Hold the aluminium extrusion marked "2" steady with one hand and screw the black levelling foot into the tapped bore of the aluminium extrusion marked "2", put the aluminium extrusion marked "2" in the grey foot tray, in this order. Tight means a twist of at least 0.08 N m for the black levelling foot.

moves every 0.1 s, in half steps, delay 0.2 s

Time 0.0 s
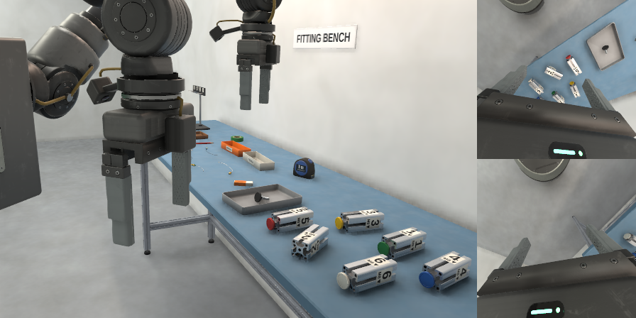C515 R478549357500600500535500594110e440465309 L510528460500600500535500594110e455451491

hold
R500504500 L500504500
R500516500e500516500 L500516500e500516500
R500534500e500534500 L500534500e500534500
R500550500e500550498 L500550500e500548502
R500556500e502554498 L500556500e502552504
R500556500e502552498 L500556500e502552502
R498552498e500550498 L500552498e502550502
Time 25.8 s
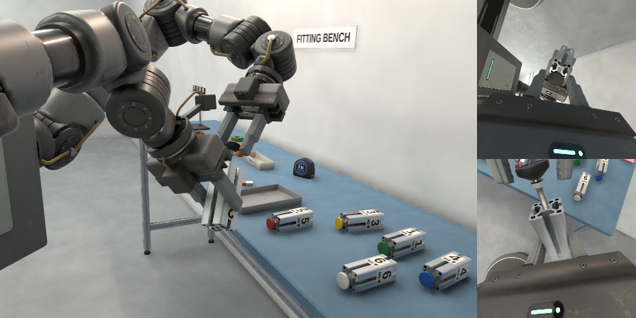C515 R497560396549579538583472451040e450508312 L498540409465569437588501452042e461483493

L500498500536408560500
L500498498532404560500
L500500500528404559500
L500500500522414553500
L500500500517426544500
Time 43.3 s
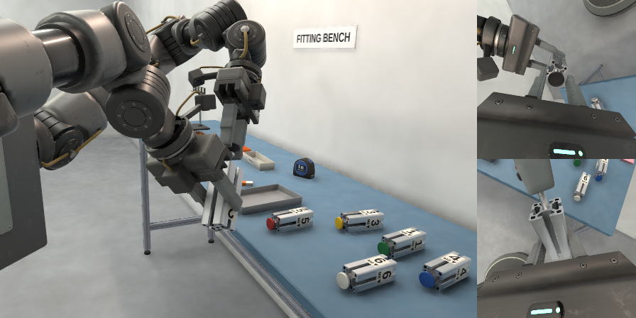C515 R497560396549579538583472451040e450508312 L498541409488577437533563571038e463495504

hold
hold
L500498500498520484500
L500498500493554457500
L498500500487582432500
L498500500484594422500
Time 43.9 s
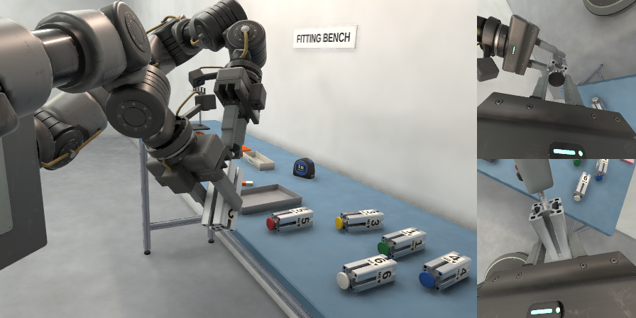C515 R497560396549579538583472451040e450508312 L499541409488577437537562569029e463495504

L498500500484598420500e494494499
L500498500486598422500
L500500500486596422500
L500500500486596422500
L498500500486596420500
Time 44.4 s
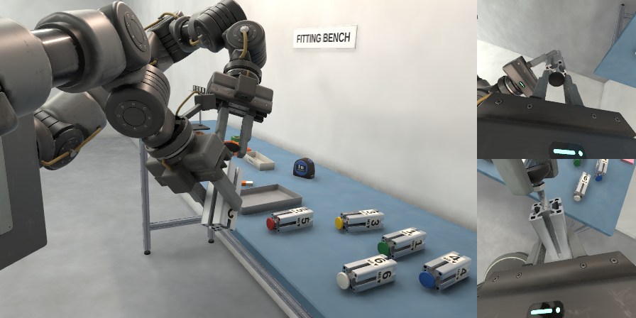C515 R497560397549579537583472451040e450508312 L498541409488577437597523510029e461493503

L498498500486598420500
L498498500486598420500
L500500500486598420500e494492497
L500500500484596420500
L500500500484596420500
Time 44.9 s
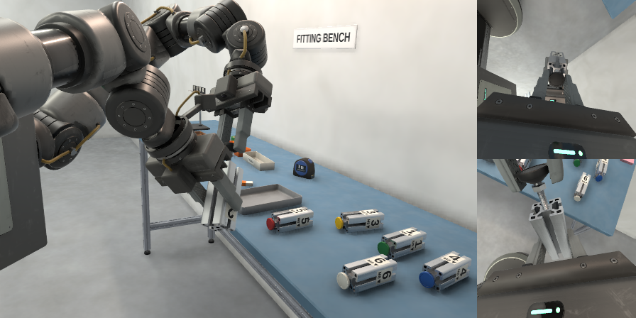C515 R497560397549579538583472451040e450508312 L498541409488577437568460438029e459489502

L500500500486596420500
L498498500486598420500
L498498500486598420500
L500500500484596420500
L500500500484598420500
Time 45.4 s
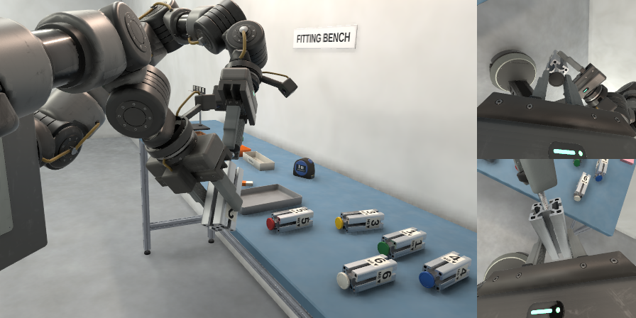C515 R497560397549579538583472451040e450508312 L498541409488577437471437428029e457486501

L500500500486598420500
L500498500486598420500
L498498500486598420500
L498500500484598420500
L500500500484598420500
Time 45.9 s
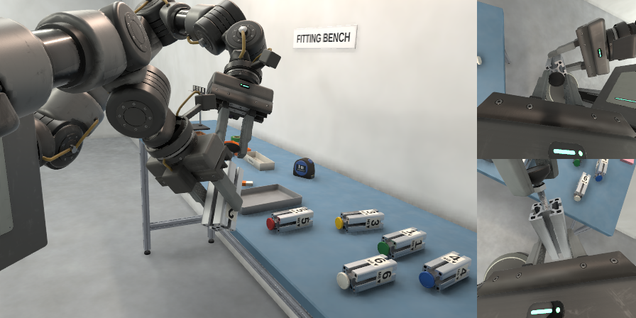C515 R497560397549579538583472451040e450508312 L498541409488577437403477489029e454482499

L500500500486598420500
L500500500486598420500
L498500500486596420500
L498500500486596422500e493488491
L500498500489578436500
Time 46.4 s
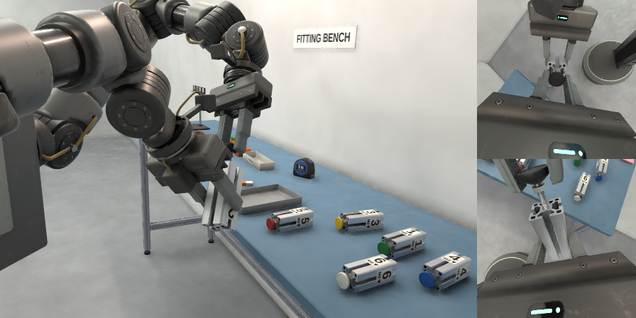C515 R497560396549579538583472451040e450508312 L498541409488577437432540562029e452478496

L500498500494544463500
L500500500
hold
L500500500500500500500
hold
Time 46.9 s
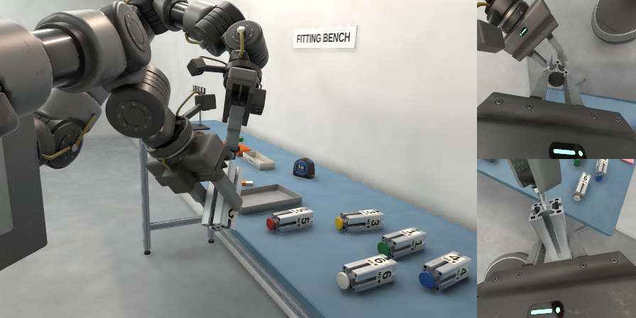C515 R497560396549579538583472451040e450508312 L498541409489577437492562578029e451476494

L500500500500500500515
L498498500500500500509
L498498500
hold
L500500500502494504500
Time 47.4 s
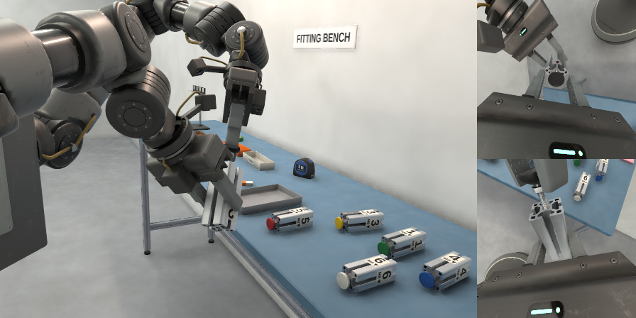C515 R497560396549579538583472451040e450508312 L498541409488577437492562578043e451476494

L500500500505464529500
L500500500510430557500
L498500500512408574500
L500500500514404578500
L498500500514404580500
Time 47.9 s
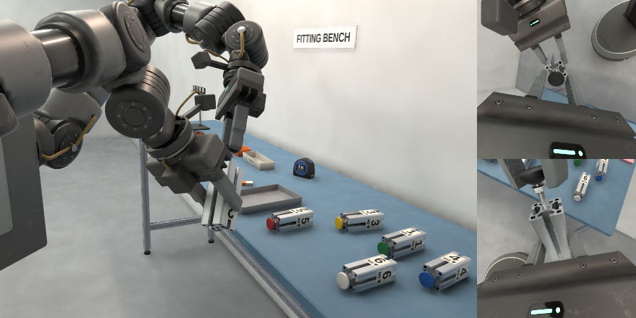C515 R497560396549579538583472451040e450508312 L498541409488577437456552573038e451477495

L500498498514402580500
L500498498516402580500
L500500500516404580500
L498500500514404578500
L498500500514402578500
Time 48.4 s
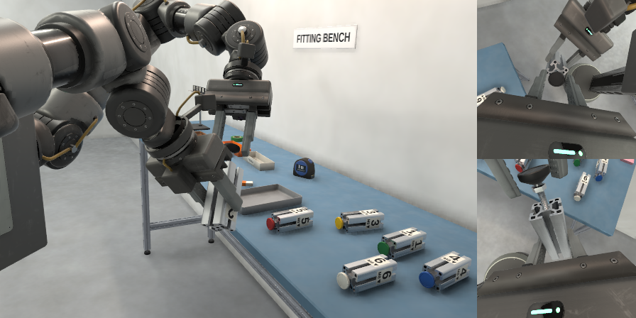C515 R497560396549579538583472451040e450508312 L499541409488577437401495512038e454481498

L498500500516402580500
L500500500516402580500
L500498498516402580500
L500498498514402578500
L498500500514402580500
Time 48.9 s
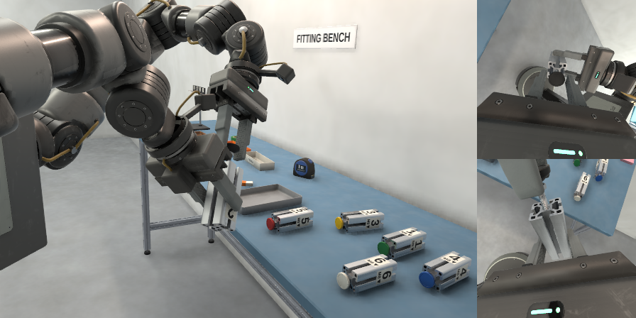C515 R497560396549579538583472451040e450508312 L498541409488577437445443440038e456485500

L498500502514402580500
L500500500514404580500
L500500500516402580500
L500500498516404580500e513516505
L498498500516402580500
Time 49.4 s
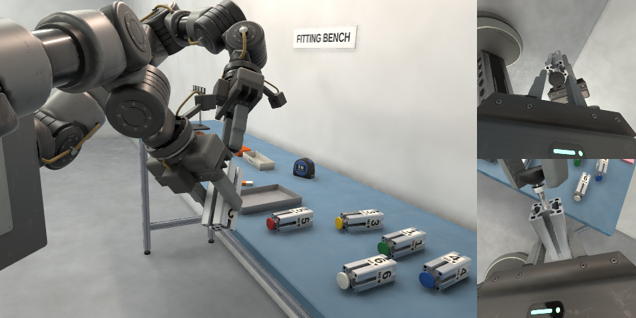C515 R497560396549579538583472451040e450508312 L498541409488577437544447427038e458488502

L498500500514404578500
L498500500514402578500
L498500500514404580500
L500500500516404580500
L500500500516404580500
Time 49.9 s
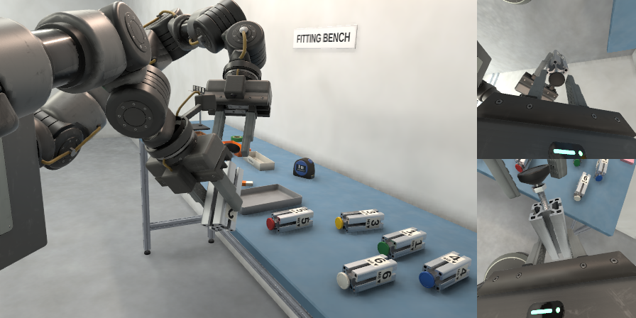C515 R497560396549579538583472451040e450508312 L498541409489577437599505488038e460492503

L500498498516402580500
L498498498514402580500
L500500500512408574500e512518505
L500500500509438549500
hold
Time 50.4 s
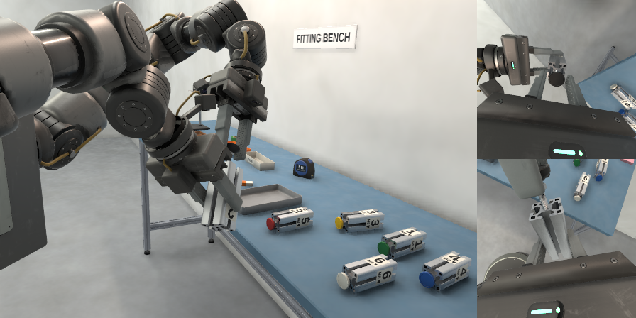C515 R497560396549579538583472451040e450508312 L498541409488577437555558560038e462494503

L498500500502494504500
L498500500
hold
hold
L500498500500502500488
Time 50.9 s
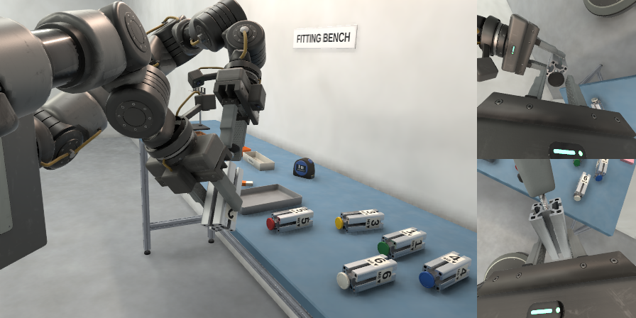C515 R497560396549579538583472451040e450508312 L498541409489577437532562571038e463496504

hold
L498500498500500500500
hold
hold
L500500500
L500500500498520486497
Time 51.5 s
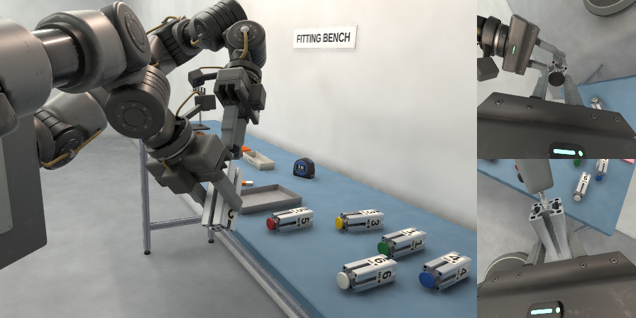C515 R497560396549579538583472451040e450508311 L498541409489577437533562571029e463495504

L500500500493554457497
L498500498487582432497
L498500498484594422500
L498500498486598420500
L498500500486598420500
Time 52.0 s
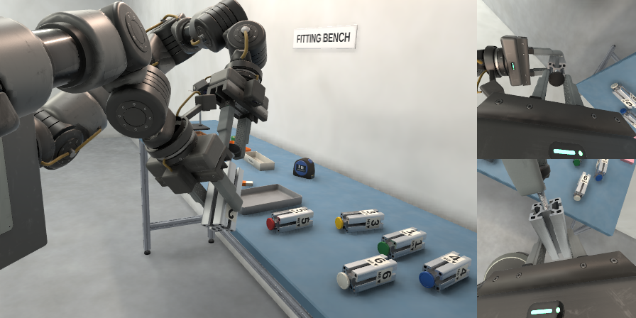C515 R497560396549579537583472451040e450508312 L498541409488577437572550548029e462494504

L498500500486598420500
L498500500486596422500e494494497
L498500500486598420500
L500500498484598420500
L500500498486598420500
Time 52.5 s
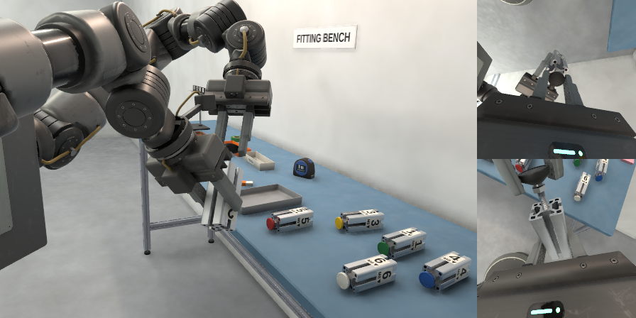C515 R497560397549579538583472451040e450508311 L498541409488577437595491471029e460491503

L498500498486598420500
L498500500486598420500
L498502500484598420500
L500500500484598420500
L500500500486598420500
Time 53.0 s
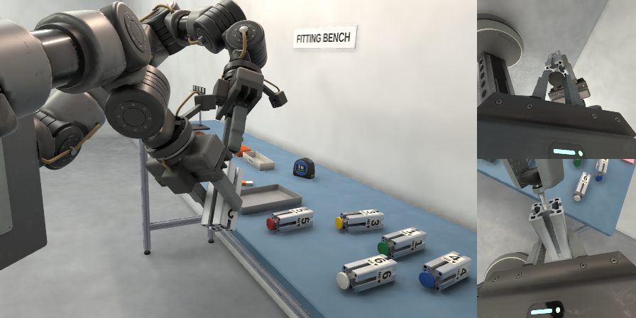C515 R497560396549579538583472451040e450508311 L498541409488577437523441423029e458488502

L498500498486596420500
L498500498486596420500
L498500498486598420500
L500500500486598422500e497490494
L500500500486598420500
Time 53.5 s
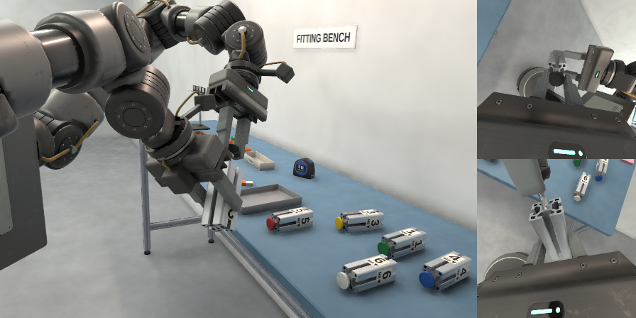C515 R497560396549579538583472451040e450508311 L498541409489577437428450452029e456484500

L500502500484598420500
L498502500484598420500
L498500498486598420500
L498500498486596420500
L500500498486598420500
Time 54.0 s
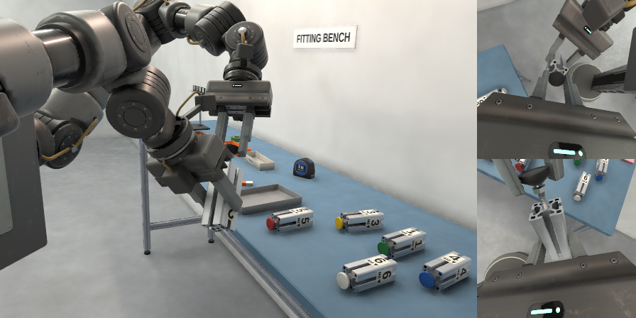C515 R497560396549579537583472451040e450508312 L498541409488577437405510530029e454482499

L500500498486598422500
L500500500486598420500
L498500500489578436500
L498500500494544463500
hold
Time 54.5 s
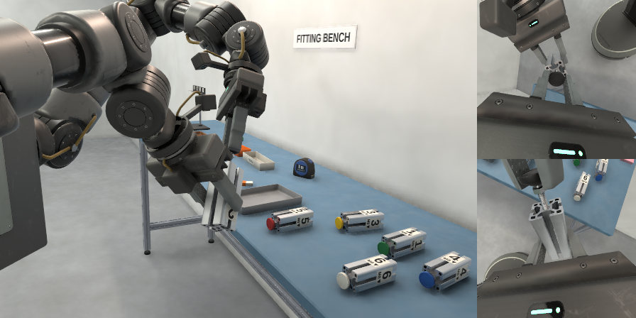C515 R497560396549579537583472451040e450508312 L499541409488577437477559577029e452477495

hold
hold
L500500500500500500514
L498500498500500500509
hold
hold
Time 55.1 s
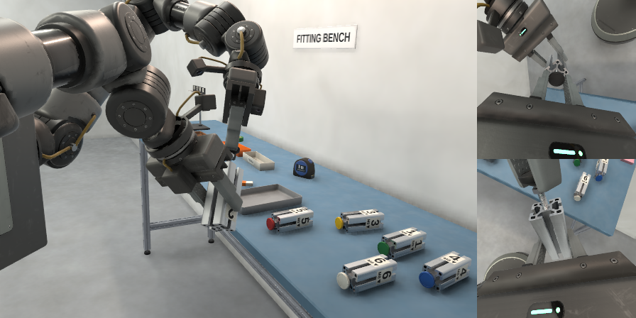C515 R497560396549579538583472451040e450508312 L498541409488577437492562578029e451476494

L500500500502480516500
L500500500507446545500
L500500500513418568500
L500498500514404578500
L500500500516402578500
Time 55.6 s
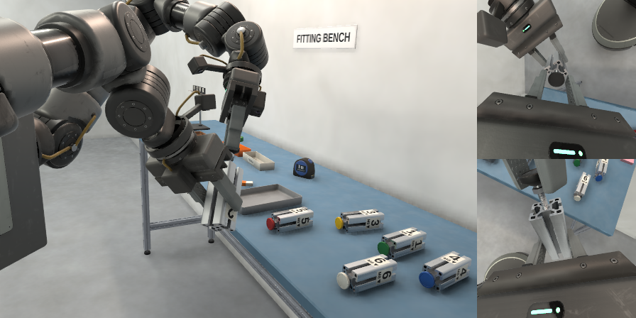C515 R497560396549579538583472451040e450508312 L498541408488577437474559577038e452477495

L498500500514402578500
L498500500514402578500
L500498500514404580500
L500498500514404580500
L500500500514402580500
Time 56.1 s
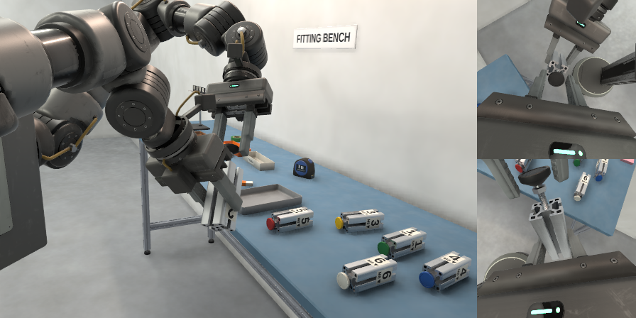C515 R497560396549579538583472451040e450508312 L498541408489577437404508527038e454481498

L498500500516402578500
L498500500516402580500
L498498498514404578500
L500500498514404580500
L500500500514402580500e513520509
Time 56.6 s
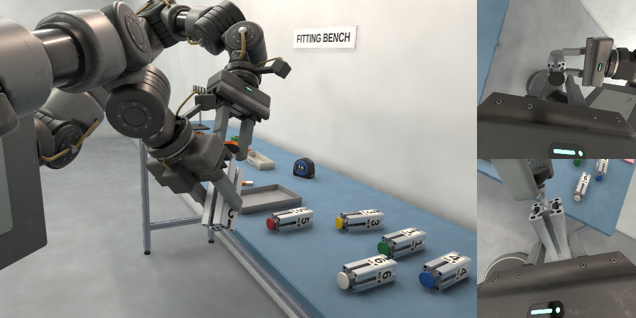C515 R497560396549579538583472451040e450508312 L498541409488577437429449451038e456484500

L500500500516402580500
L498500500516402578500
L498500500516404580500
L498498500514404580500
L500498500514402580500
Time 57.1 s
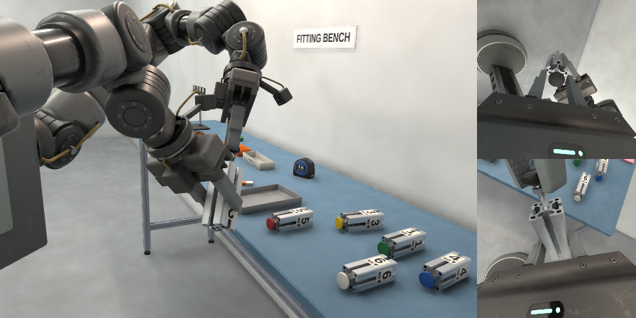C515 R497560397549579538583472451040e450508311 L498541409489577437525441423038e458488502

L500500500516402580500
L498500500516402580500
L500500500516402580500
L498500498514404578500e512520505
L500500500514404578500
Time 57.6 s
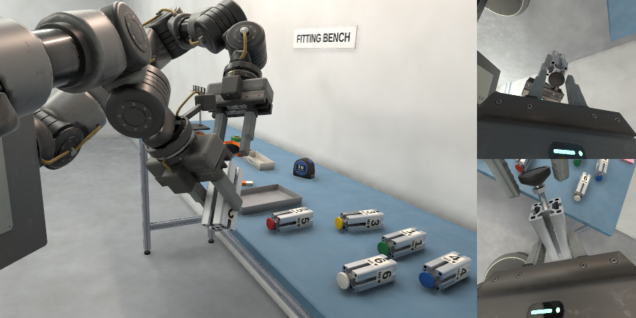C515 R497560396549579538583472451040e450508311 L498541409488577437596492472038e460491503

L500500500514402580500
L500498500514402580500
L498498498514402580500
L498500498511422564500
L500502500508456537500
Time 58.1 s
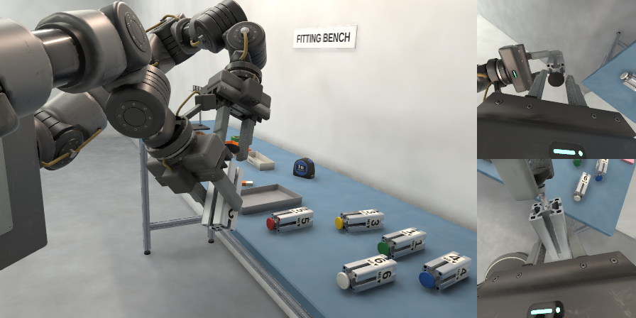C515 R497560396549579538583472451040e450508312 L498541409488577437571551549038e462495504

L500500500
hold
hold
hold
L498498500500500500488
hold
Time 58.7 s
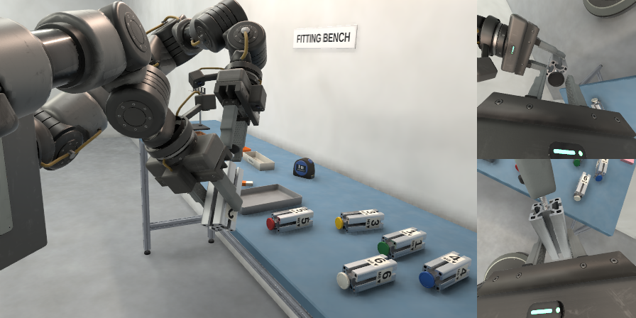C515 R497560396549579538583472451040e450508312 L498541408488577438532562571038e463495504

hold
hold
L500500500499506494500
L500500500493536471497
L500500500488570442497
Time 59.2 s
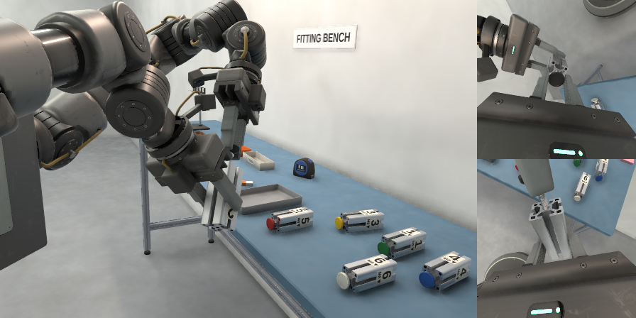C515 R497560396549579538583472451040e450508312 L498541408488577438533562571029e463495504

L500500500486592424497
L498500500486596422500e496492498
L498500498486596420497
L500500498486596420497
L500500500486598420497
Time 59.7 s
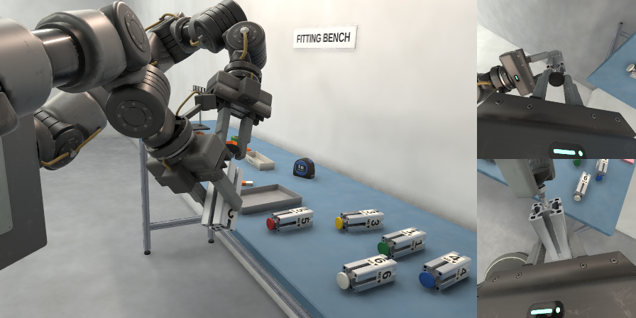C515 R497560396549579537583472451040e450508312 L498541408488577437590535526029e462494503

L498500500486598420500
L498500500486598420497
L498500500484598420497
L500500500486598422500
L500500500486598420500
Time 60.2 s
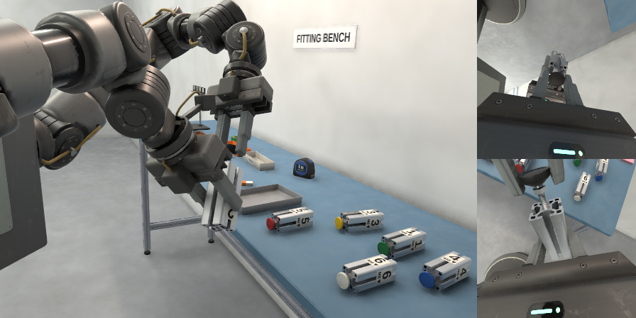C515 R497560396549579538583472451040e450508311 L498541408488577437581471450029e460491503

L498500500486598420500e494490495
L498500498486596420500
L498500500484598420497
L500500500484598420500
L498500500486596422500
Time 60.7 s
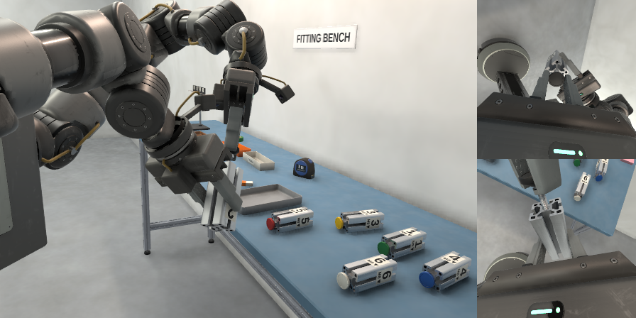C515 R497560396549579538583472451040e450508311 L498541408489577437492436423029e458488502

L498500500486596420500
L498500498486598420497
L500500500486598420497
L500500500486598422500
L500500500486598420500
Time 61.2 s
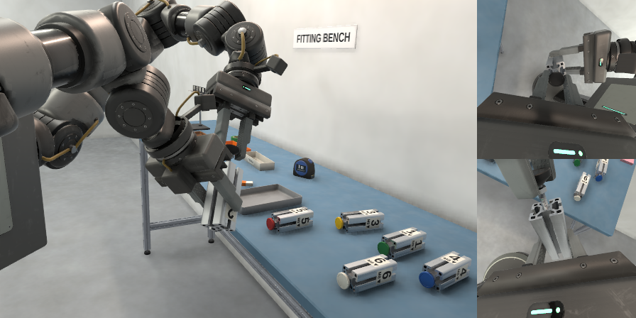C515 R497560396549579538583472451040e450508312 L498541408488577437410465474029e456484500

L498500500484598420500
L498500500484598420500
L498500500486598420500
L500500500486598420500
L500500498486596420500
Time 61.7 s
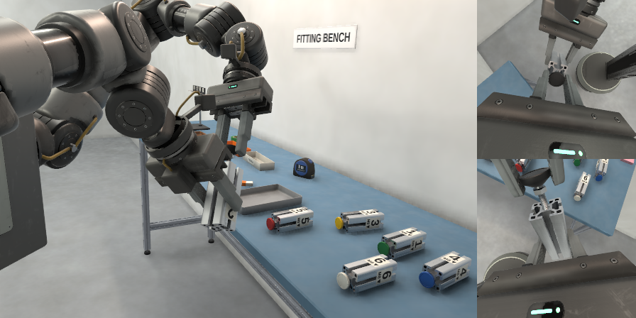C515 R497560396549579537583472451040e450508312 L498541408488577437418529550029e453480497

L500500498486592426500
L500500500491562449500
hold
hold
L498500500500500500497
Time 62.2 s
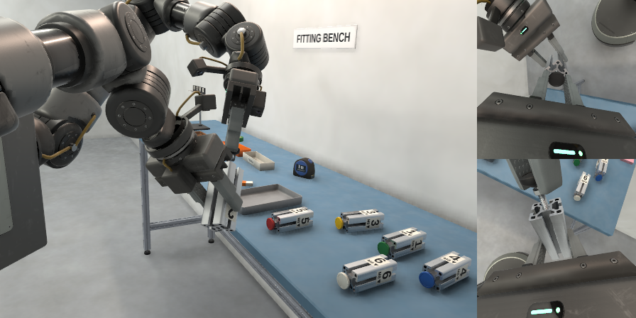C515 R497560396549579537583472451040e450508312 L498541408488577437491562578029e451476494

L498500500500500500497
L498500500500500500497
L500498500500500500497
L500500500500500500497
L500500498500500500497
L500500500500500500497
L498500500500500500497
L498500500500500500509
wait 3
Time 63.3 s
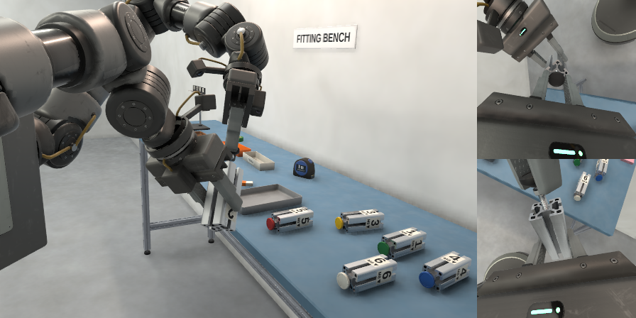C515 R497560396549579537583472451040e450508312 L498541408488577437492562578029e451476494

L500498498502494504500
L500498500505464529500
L500498500510430555500e508518515
L500500500514408574500
L500500500514404578500
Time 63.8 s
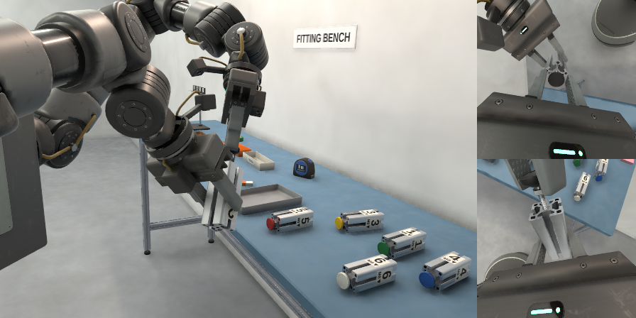C515 R497560396549579538583472451040e450508311 L498541408488577437482560578038e451476494

L500500500514402580500
L498500500514402580500
L498498500514402580500
L498498500514402580500
L500500500516404580500
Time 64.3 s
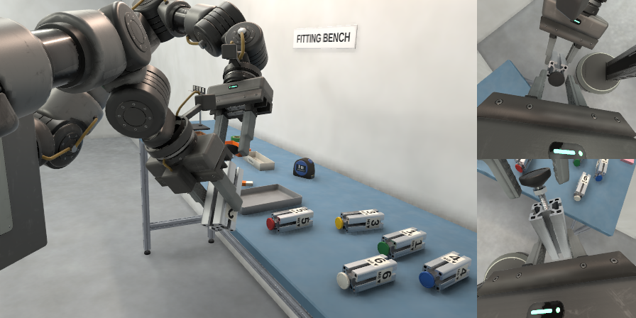C515 R497560396549579538583472451040e450508312 L498542408488577437408515536038e454481498

L500500500516402580500
L500500498514404578500
L498498500514402578500
L498500500514402580500
L500498500516402580500
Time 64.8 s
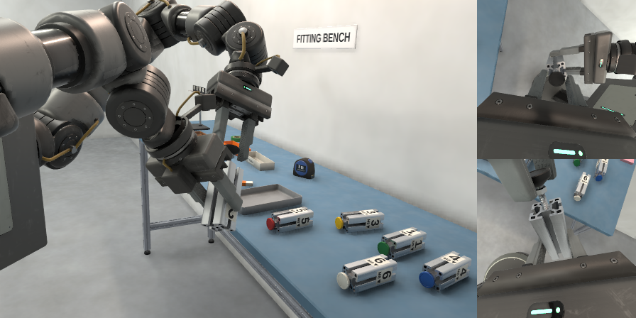C515 R497560396549579538583472451040e450508312 L498541408488577437422454458038e456484500

L500500500516404580500
L500498500516402580500
L498500500514404578500
L498500500514404578500
L498500500514404580500e513520507
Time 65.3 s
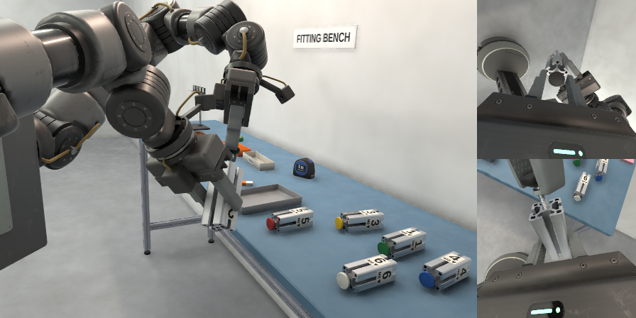C515 R497560396549579538583472451040e450508312 L498541408488577438515439422038e458487501

L500498498514402580500
L500500500516402580500
L500500500516404578500
L498500500516404580500
L498498500514402580500
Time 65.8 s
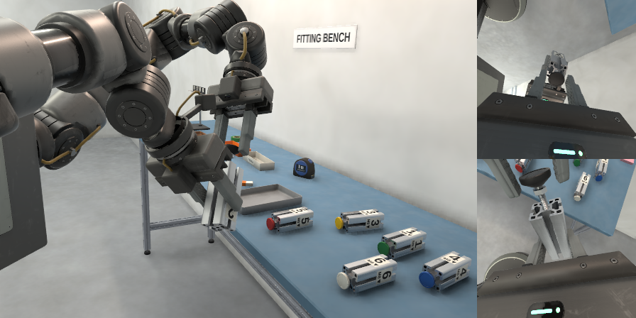C515 R497560396549579538583472451040e450508312 L498541408488577437592485465038e460491503

L500498500514402580500
L500500500514402578500
L500500500516402580500
L498500500514408576500e510516503
L498498500509440551500
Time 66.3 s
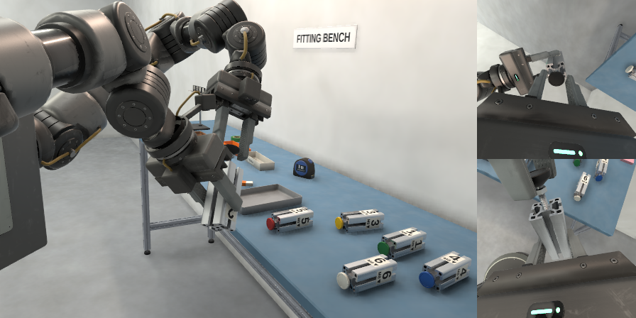C515 R497560396549579538583472451040e450508312 L498541409488577437578546542038e462494504

L500500500504472523500
hold
hold
hold
hold
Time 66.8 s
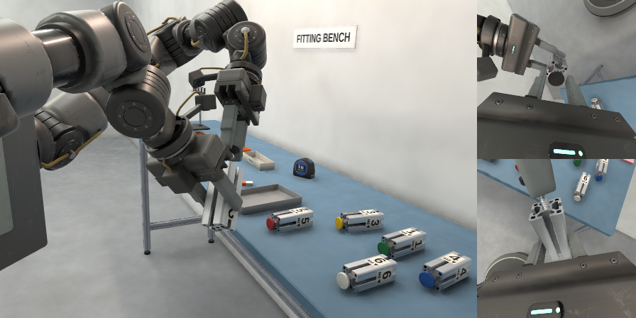C515 R497560397549579538583472451040e450508312 L499541409488577437532563571038e463496504

L498500500500502500488
hold
hold
hold
L500500500499506494500
L500500500495534469497
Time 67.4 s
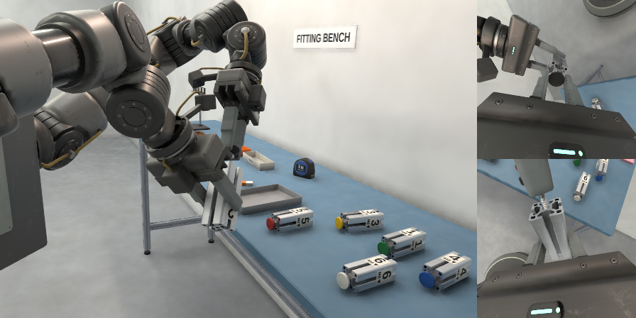C515 R497560396549579538583472451040e450508312 L498541409488577437533563571029e463496504

L500500500490568443497
L500498498486592426497
L500498498486598420497
L500498498486598420497
L498500500486596420497
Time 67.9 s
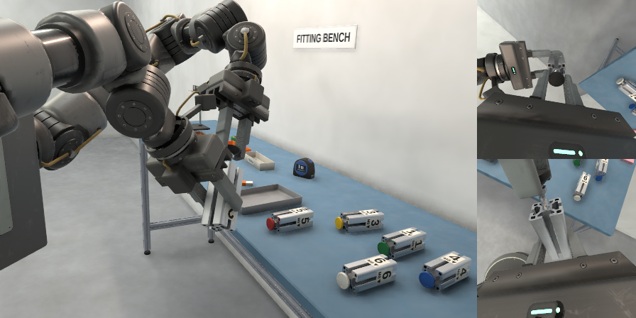C515 R497560396549579537583472451040e450508312 L498541408488577437579546541029e462494504

L498500500484596420497e496494500
L498500500484598420497
L500500500484598420497
L500500500486598420500
L498500498486596420500
